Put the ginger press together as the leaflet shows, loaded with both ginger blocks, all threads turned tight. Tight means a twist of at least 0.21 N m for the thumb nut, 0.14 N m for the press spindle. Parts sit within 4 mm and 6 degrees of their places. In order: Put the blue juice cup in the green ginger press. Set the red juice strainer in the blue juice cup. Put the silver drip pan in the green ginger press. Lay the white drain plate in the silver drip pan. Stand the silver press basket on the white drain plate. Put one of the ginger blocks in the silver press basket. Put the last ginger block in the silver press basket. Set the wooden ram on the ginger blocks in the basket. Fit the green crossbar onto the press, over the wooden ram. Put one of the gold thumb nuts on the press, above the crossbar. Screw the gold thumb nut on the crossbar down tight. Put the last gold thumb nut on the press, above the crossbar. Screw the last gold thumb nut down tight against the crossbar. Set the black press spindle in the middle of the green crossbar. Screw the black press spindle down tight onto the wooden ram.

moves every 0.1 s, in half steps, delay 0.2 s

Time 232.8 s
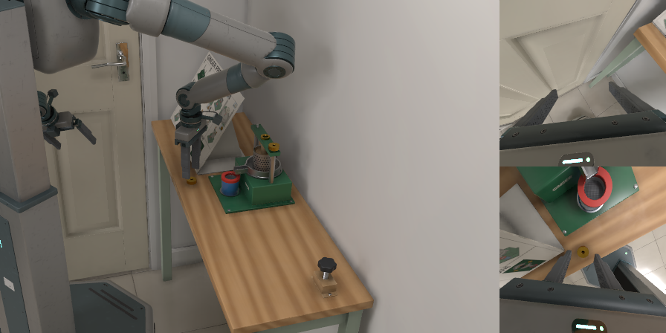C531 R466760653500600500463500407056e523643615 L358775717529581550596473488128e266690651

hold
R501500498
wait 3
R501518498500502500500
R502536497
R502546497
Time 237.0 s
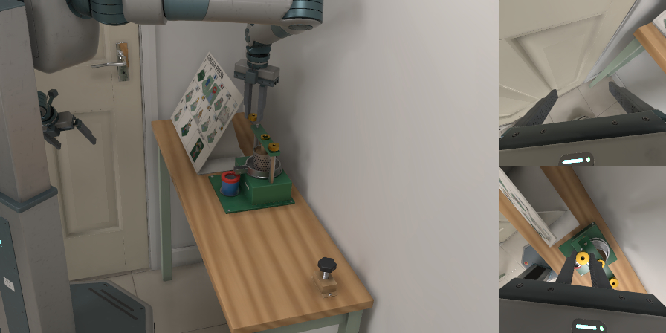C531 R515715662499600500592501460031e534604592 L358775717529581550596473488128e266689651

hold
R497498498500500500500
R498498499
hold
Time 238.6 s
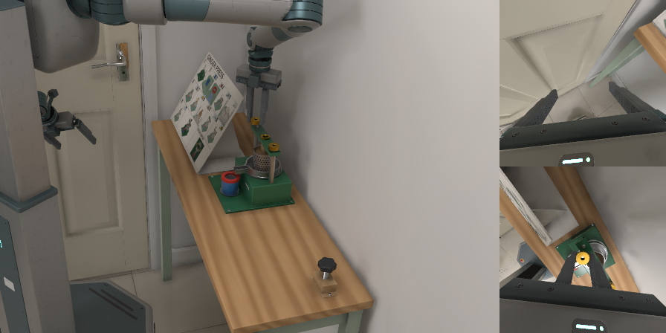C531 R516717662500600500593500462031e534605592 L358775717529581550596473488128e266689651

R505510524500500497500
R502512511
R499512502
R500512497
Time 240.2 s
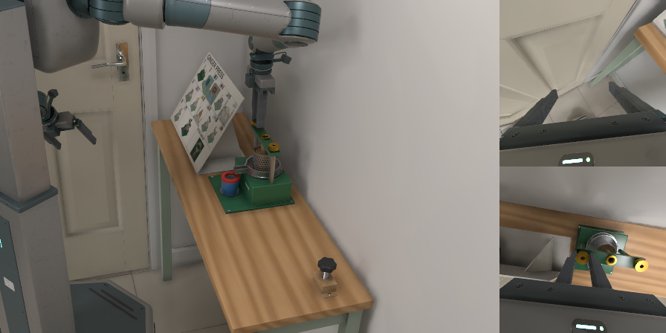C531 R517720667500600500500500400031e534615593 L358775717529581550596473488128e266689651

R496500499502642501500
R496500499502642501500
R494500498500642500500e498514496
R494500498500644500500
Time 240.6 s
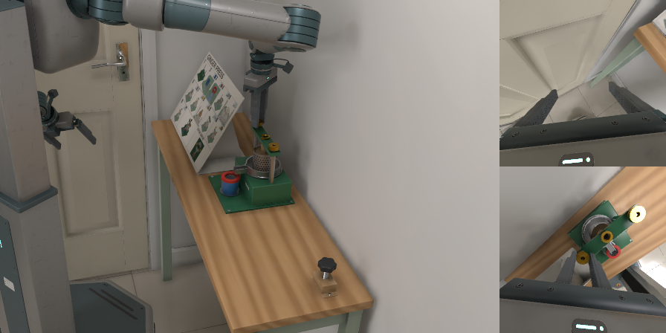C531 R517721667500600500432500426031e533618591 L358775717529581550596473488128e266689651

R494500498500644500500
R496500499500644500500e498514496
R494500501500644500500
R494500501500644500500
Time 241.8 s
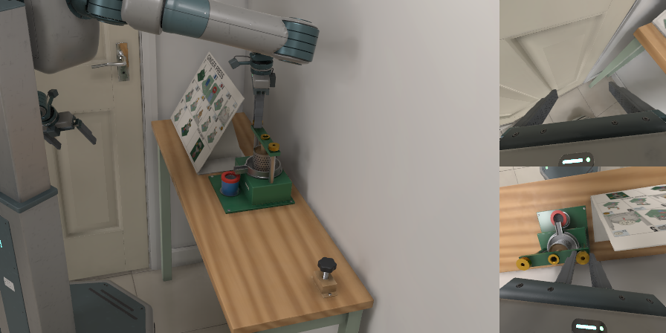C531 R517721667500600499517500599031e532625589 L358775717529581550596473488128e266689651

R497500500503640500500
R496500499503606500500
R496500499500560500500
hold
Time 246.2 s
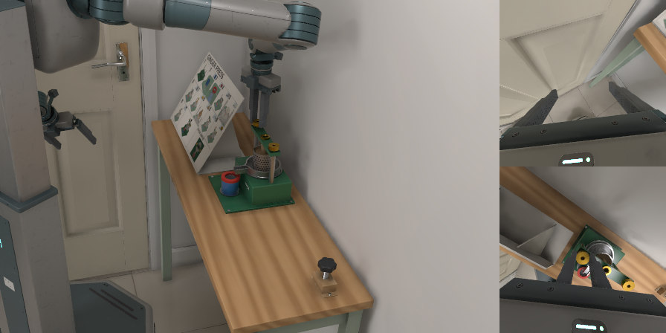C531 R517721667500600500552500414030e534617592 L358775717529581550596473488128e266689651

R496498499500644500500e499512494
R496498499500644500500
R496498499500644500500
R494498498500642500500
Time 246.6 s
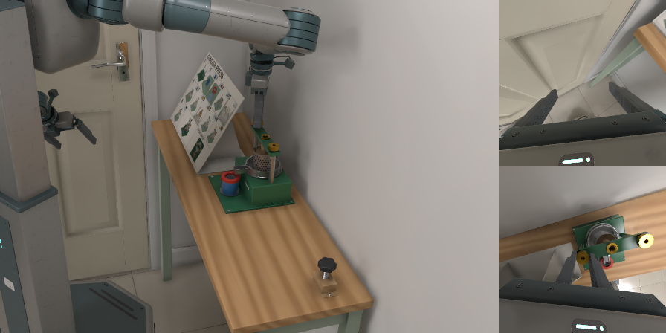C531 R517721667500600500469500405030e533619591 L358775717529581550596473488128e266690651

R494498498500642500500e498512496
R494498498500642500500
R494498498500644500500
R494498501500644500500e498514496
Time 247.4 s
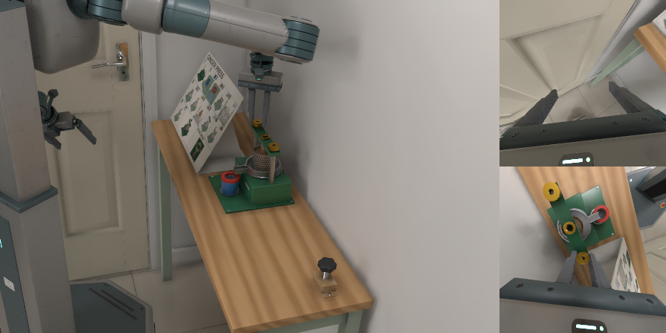C531 R517721667500600500416500554030e532624589 L358775717529581550596473488128e266690651

R494498501500642500500
R494498501500642500500e497516498
R494498501500642500500
R494498501500644500500
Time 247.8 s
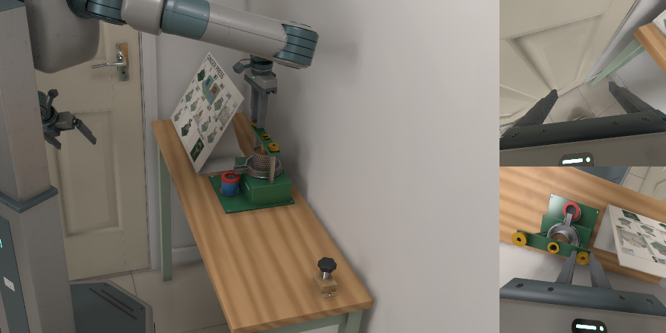C531 R517721667500600500475500597030e532627588 L358775717529581550596473488128e266689651

R496498499500644500500e497514498
R496498499500642500500
R496498499500638500500
R496498499500604500500
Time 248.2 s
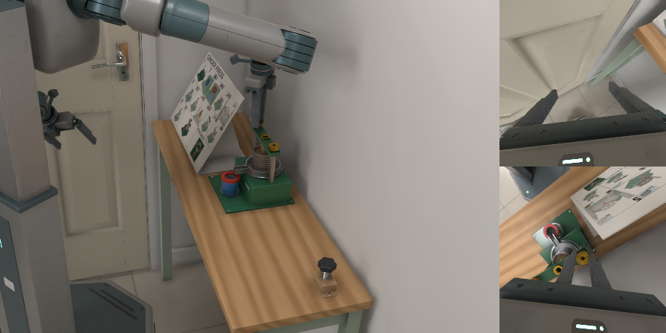C531 R517721667500600500557500582030e531629587 L358775717529581550596473488128e266689651

R496498499500558500500
hold
hold
hold
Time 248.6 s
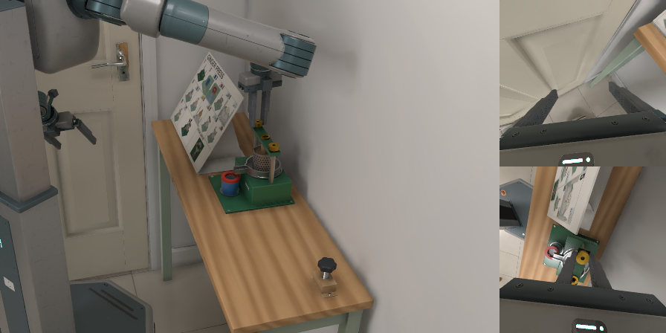C531 R517721667500600500588500548030e531631586 L358775717529581550596473488128e266689651

R496498499500452500510e502490507
R496498499500404500500
R497498500500368500500
R497498500500360500500e504484508
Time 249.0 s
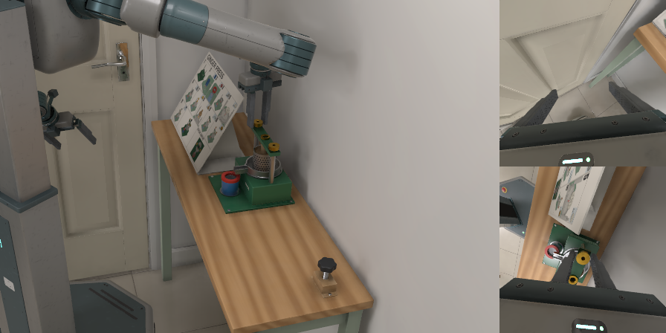C531 R517721667500600500567500574040e531630586 L358775717529581550596473488128e266689651

R498498499500358500500
R497498498500358500500
R497498498500358500500e504484508
R497498498500358500500
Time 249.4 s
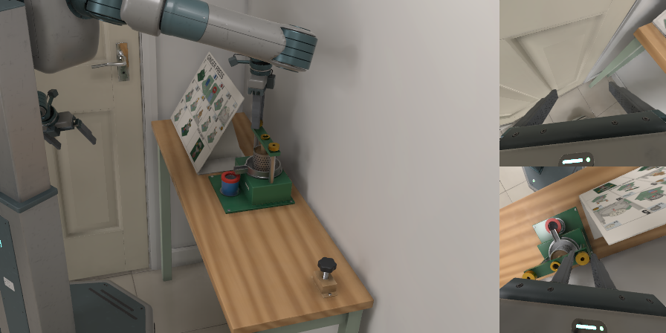C531 R517721667500600500488500599040e532628587 L358775717529581550596473488128e266689651

R498496499500358500500
R498496499500358500500
R498498499500358500500e503484510
R498498499501356498500
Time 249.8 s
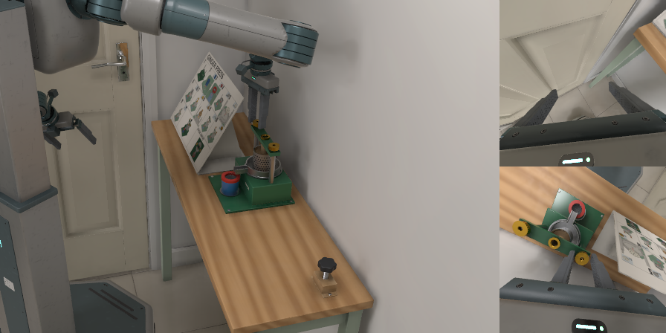C531 R517721667500600500424500565040e532625588 L358775717529581550596473488128e266690651

R498498499501356498500
R498498499500358500500
R500498497498358499500e503484510
R500498500498358499500
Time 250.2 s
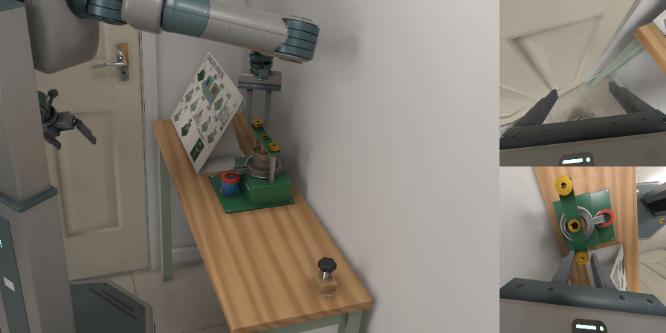C531 R517721667500600500401500485040e533623589 L358775717529581550596473488128e266689651

R500498500501358498500
R500498500500358500500e503482510
R498498499500358500500
R498496499500358500500
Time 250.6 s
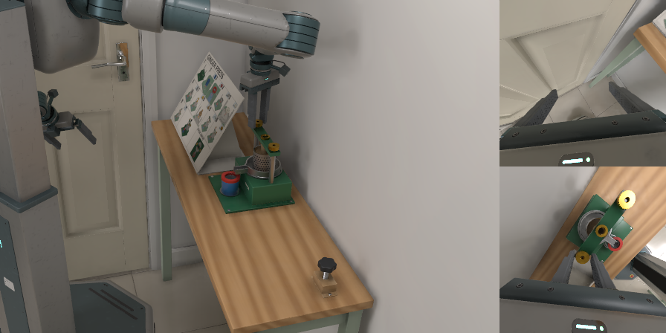C531 R517721667500600500447500415040e533620590 L358775717529581550596473488128e266689651

R497498500500358500500
R497498500500358500500
R497498500500358500500e502484511
R497498500500358500500
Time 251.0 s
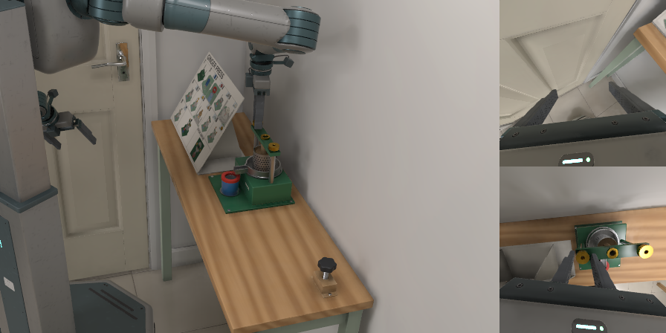C531 R517721667500600500529500404040e533618592 L358775717529581550596473488128e266690651

R497496500500360500500
R498498499500396500500
R498498499500442500500
R498498499
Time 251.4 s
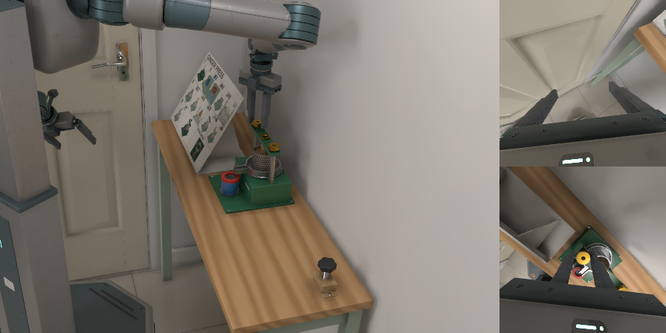C531 R517721667500600500589500454040e534616593 L358775717529581550596473488128e266689651

hold
hold
R498498499501548498483
R498498499501596498500e500506497
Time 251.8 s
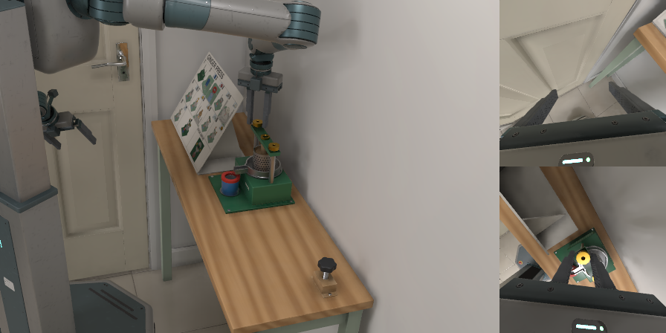C531 R517721667500600500593500462040e534616593 L358775717529581550596473488128e266689651

R497498498502632501500
R495498496502640501500
R494498498500642500500e499510494
R494498498500642500490
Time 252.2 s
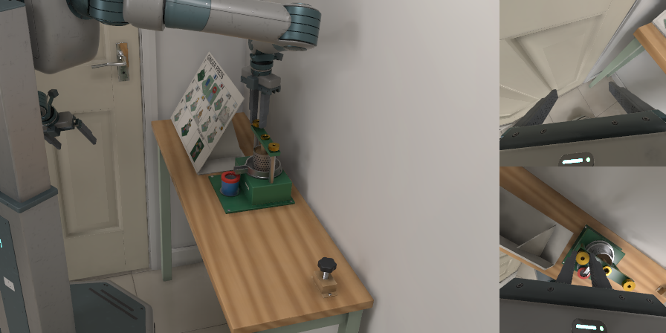C531 R517721667500600500551500414031e534617592 L358775717529581550596473488128e266690651

R494498498500642500500
R494498498500642500500
R494498498500642500500e498514496
R494498498502644501500
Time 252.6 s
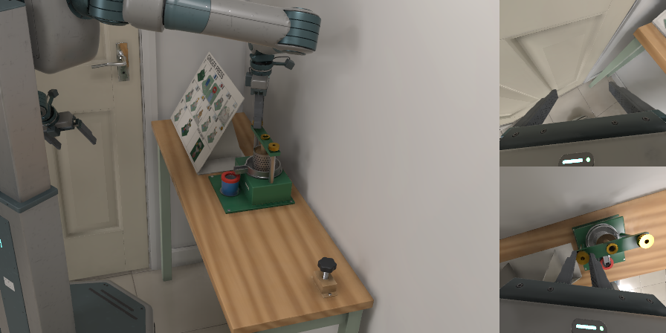C531 R517721667501600500469500405031e533620591 L358775717529581550596473488128e266689651

R494498498502644501500
R493498500502642501500e498512496
R493498500502642501500
R494498501500642500500
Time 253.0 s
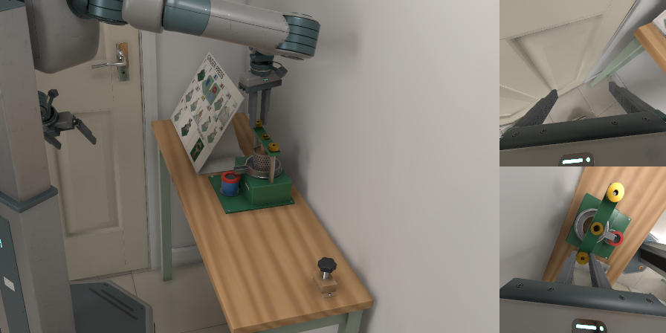C531 R517721667500600500408500462031e533622589 L358775717529581550596473488128e266689651

R494498501500642500500
R494498501500642500500e497514500
R494498501502642501500
R494498501502644501500
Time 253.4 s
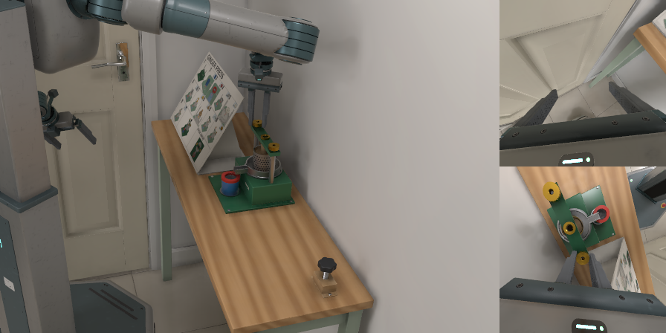C531 R517721667500600500410500544031e532625589 L358775717529581550596473488128e266689651

R494498501500644500500
R494498501500642500500e497514498
R496498502500642500500
R496498502500642500500
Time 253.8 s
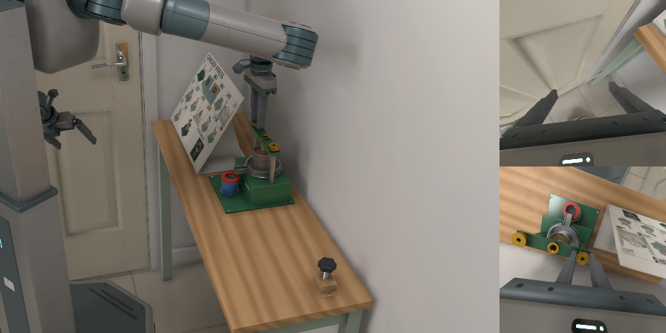C531 R517721667500600500475500597031e532627588 L358775717529581550596473488128e266689651

R497498500500642500500e497514498
R497498500500642500500
R497498500501640498500
R496498499501604498500
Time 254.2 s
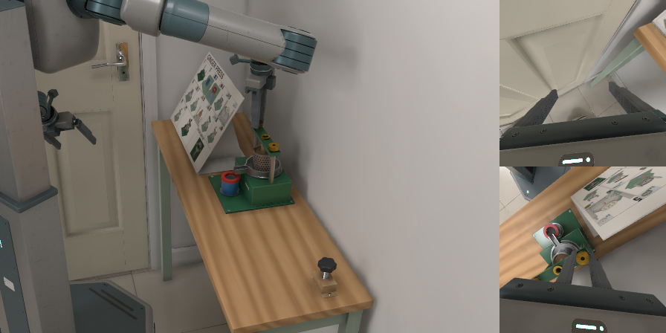C531 R517721667500600500565500576031e531629587 L358775717529581550596473488128e266689651

R496498499500558500500
hold
hold
hold
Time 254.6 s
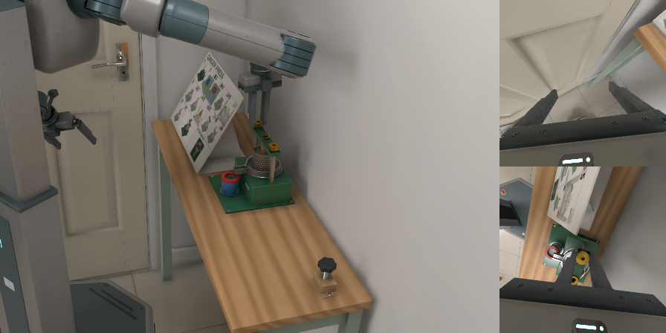C531 R517721667500600500588500548031e531631586 L358775717529581550596473488128e266689651

R496498499500452500510e503490502
R496498499500404500509
R497498498500368500500
R498498499500360500500e505482504
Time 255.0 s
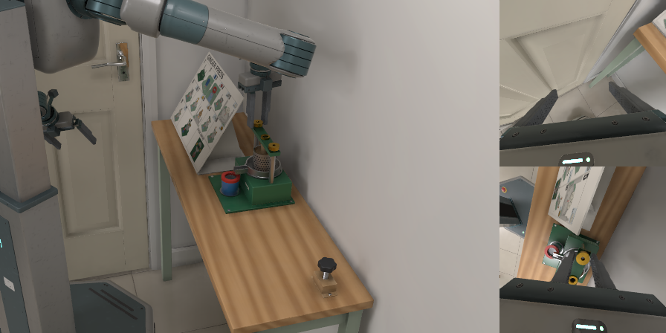C531 R517721667500600500574500567040e531630587 L358775717529581550596473488128e266689651

R498498499500358500500
R498498499500358500500
R497498498500358500500e504484505
R497498498500358500500
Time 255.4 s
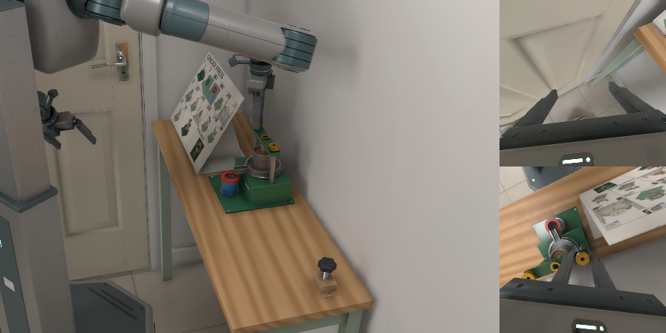C531 R517721667500600500499500600040e532628587 L358775717529581550596473488128e266689651

R498496499500356500500
R498496499500356500500e503484510
R498498499498358499500
R498498499498358499500
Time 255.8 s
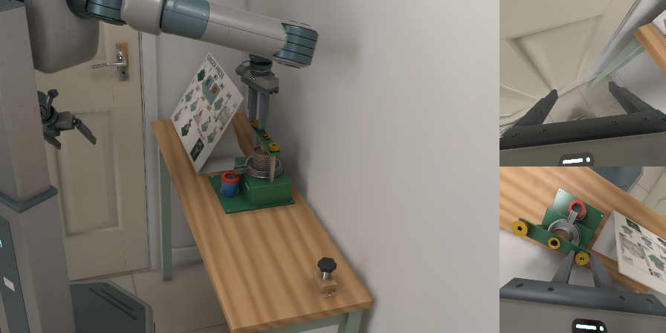C531 R517721667500600500424500565040e532625588 L358775717529581550596473488128e266689651

R498498499500358500500
R498498499500358500500e503484510
R500498497500358500500
R498498499500358500500
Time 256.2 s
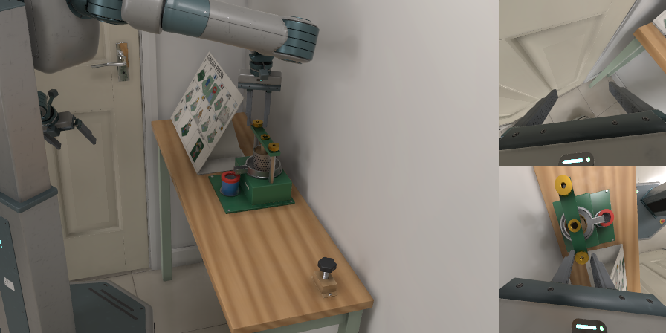C531 R517721667500600500401500485040e533623589 L358775717529581550596473488128e266689651

R498496499500358500500
R500498500500358500500e503484510
R498498499501358498500
R499498502501358498500
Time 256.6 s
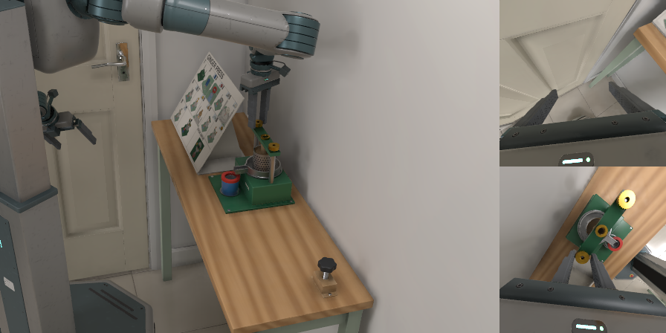C531 R517721667500600500446499416040e533620590 L358775717529581550596473488128e266689651

R497498500500358500500
R497498500500356500500e502484511
R498498499500358500500
R498496499500358500500
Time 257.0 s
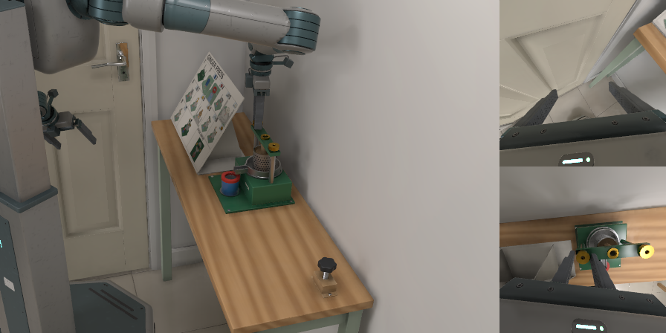C531 R517721667500600500529500404040e533618592 L358775717529581550596473488128e266690651

R497496500500360500500
R497498500500396500500
R497498500500442500500e501492506
hold
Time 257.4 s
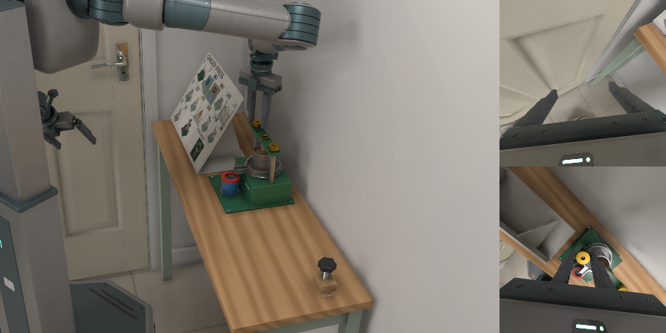C531 R517721667500600500589500455040e534616593 L358775717529581550596473488128e266689651

hold
hold
R498498499500548500483
R500498497500596500500
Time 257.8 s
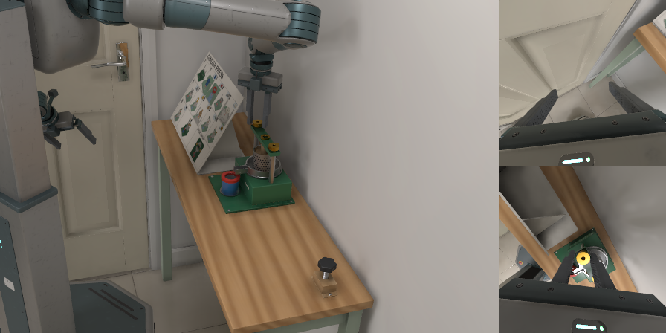C531 R517721667500600500593500463040e534615593 L358775717529581550596473488128e266689651

R496498499500632500500e499512494
R497498498500640500500
R494498498500642500500
R494498498500642500500e498514496
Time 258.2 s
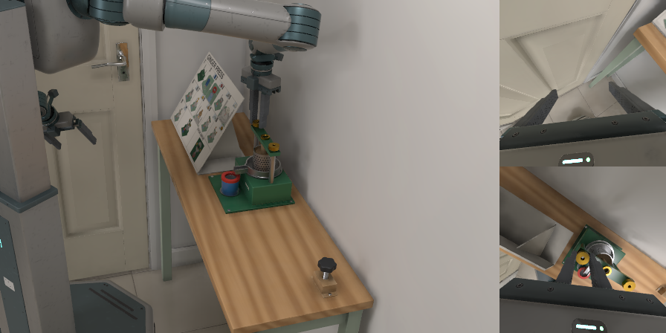C531 R517721667500600500542500409031e534617592 L358775717529581550596473488128e266690651

R494498498500642500500
R494498498500642500500
R494498498500644500500e498514496
R494498498500644500500
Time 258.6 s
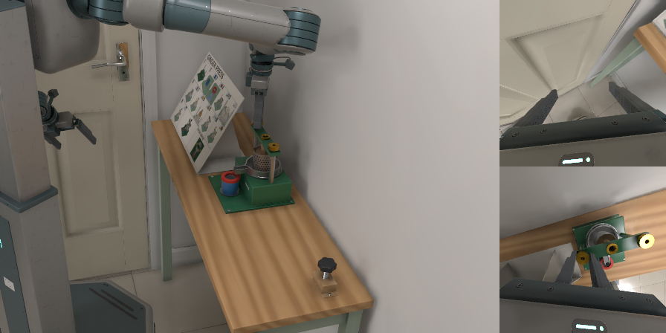C531 R517721667500600500469500405031e533620591 L358775717529581550596473488128e266689651

R494498498500642500500
R493498500500642500500e498512496
R493498500500642500500
R494498501500642500500
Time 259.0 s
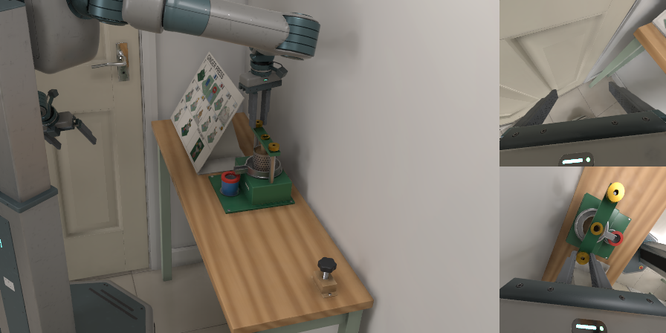C531 R517721667500600500408500461031e533622590 L358775717529581550596473488128e266689651

R494498501500642500500
R494498501500642500500e498514496
R494498501500644500500
R494498501500642500500
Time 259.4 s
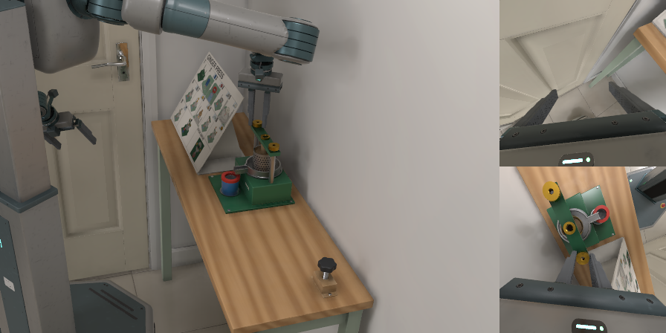C531 R517721667500600500416500554031e532625589 L358775717529581550596473488128e266689651

R494498501500642500500e497514498
R494498501500642500500
R494498501500644500500
R497498500500644500500e497514498
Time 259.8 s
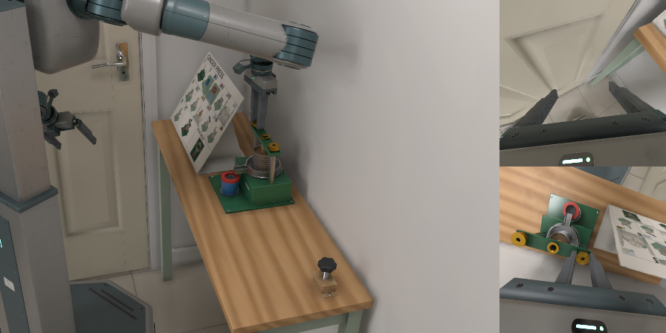C531 R517721667500600500485500599031e532627588 L358775717529581550596473488128e266689651

R497498500500642500500
R497498500500642500500
R497498500500640500500
R496498499500604500500e497510500
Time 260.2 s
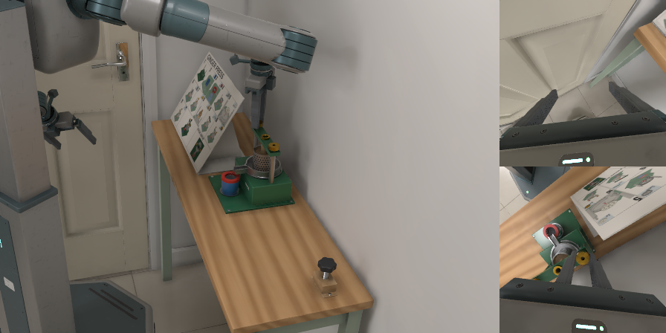C531 R517721667500600500557500582031e531630587 L358775717529581550596473488128e266690651

R496498499500558500500
hold
hold
hold
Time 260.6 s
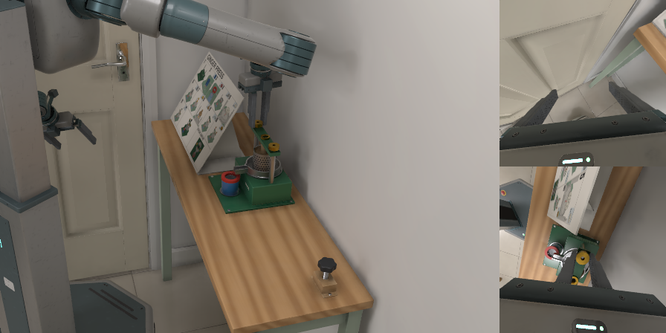C531 R517721667500600500588500548031e531631586 L358775717529581550596473488128e266689651

R496498499500452500510
R496498499500404500509
R496498499500366500500e504486508
R497498498500358500500
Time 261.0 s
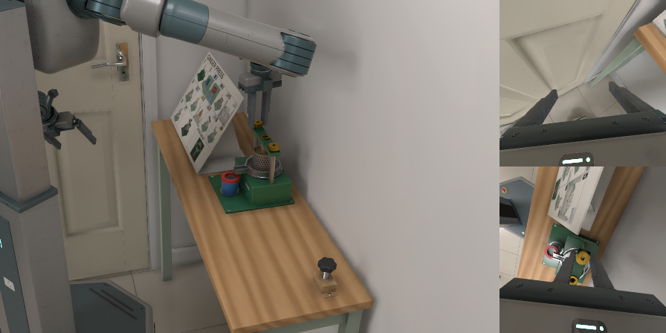C531 R517721667500600500575500566040e531630587 L358775717529581550596473488128e266689651

R498498499500358500500
R497498498500358500500e504484505
R498498499500358500500
R498498499500358500500
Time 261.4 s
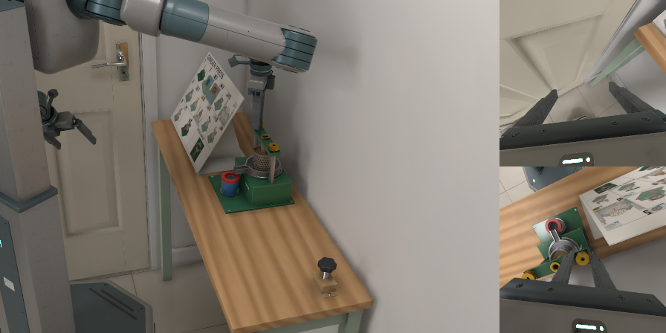C531 R517722667500600500499500600040e532628587 L358775717529581550596473488128e266690651

R500498497500358500500e504484505
R498498499500358500500
R498498499501358498500
R498498499501358498500e503484510
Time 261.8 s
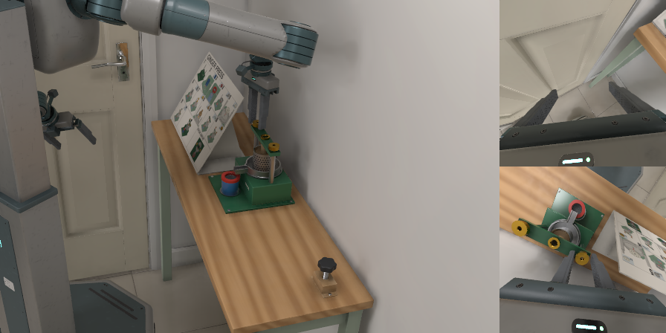C531 R517722667500600500424500565040e532625588 L358775717529581550596473488128e266690651

R500498497500358500500
R498496499500358500500
R498498499498358499500
R498498499501356498500e503482510
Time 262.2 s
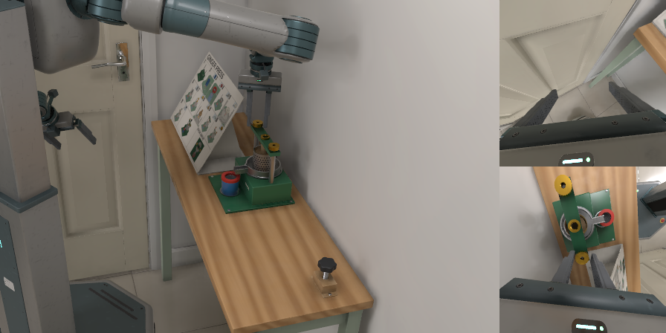C531 R517722667499600500401499485040e533623589 L358775717529581550596473488128e266689651

R498498499501356498500
R500496500500358500500
R498498499498358499500
R498498499498358499500
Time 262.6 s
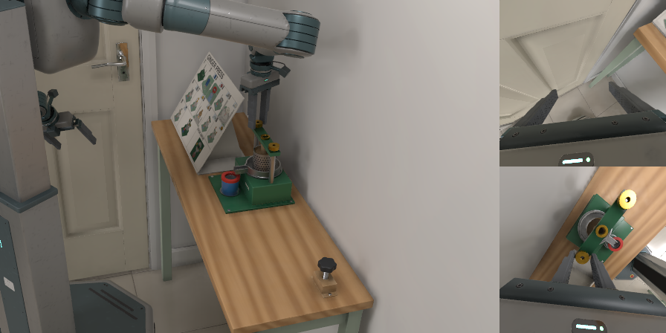C531 R517722667500600500447500415040e533620591 L358775717529581550596473488128e266690651

R497498500500358500500e502484507
R497498500500358500500
R497496500500358500500
R497498500500358500500e501486508
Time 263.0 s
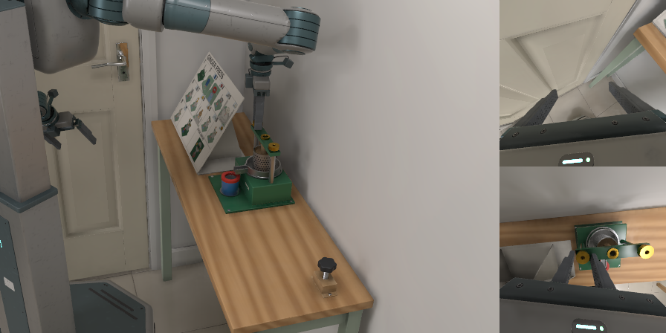C531 R517722667500600500529500404040e533618592 L358775717529581550596473488128e266690651

R497496500500360500500
R498498499500396500500
R498498499500442500500
hold
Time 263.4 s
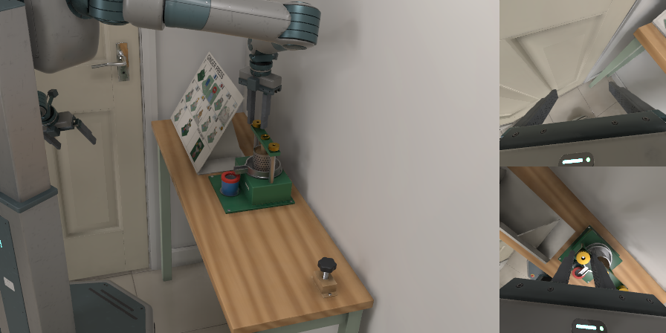C531 R517722667500600500589500455040e534616593 L358775717529581550596473488128e266689651

hold
hold
R498498499500548500483
R498498499500596500500e500506497
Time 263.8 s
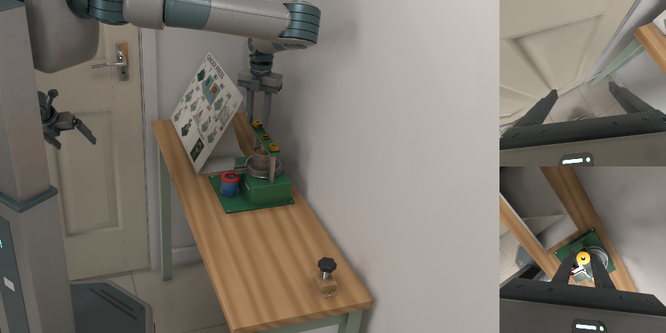C531 R517722667500600500593500463040e534616593 L358775717529581550596473488128e266689651

R496498499502632501500
R496498499500640500500
R496498499500642500500e499512494
R496498499500642500490
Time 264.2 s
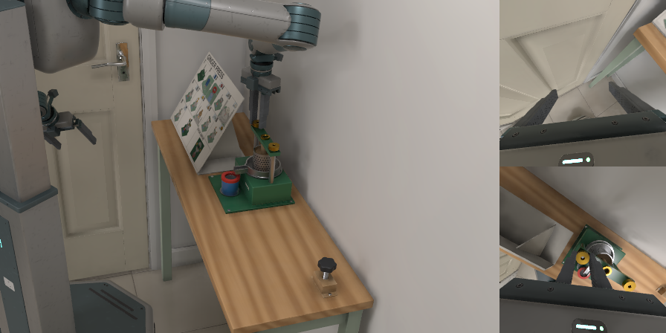C531 R517722667500600500551500414031e533617592 L358775717529581550596473488128e266689651

R496498499500642500500
R496498499500642500500
R496498499500642500500e498512496
R494498498500642500500
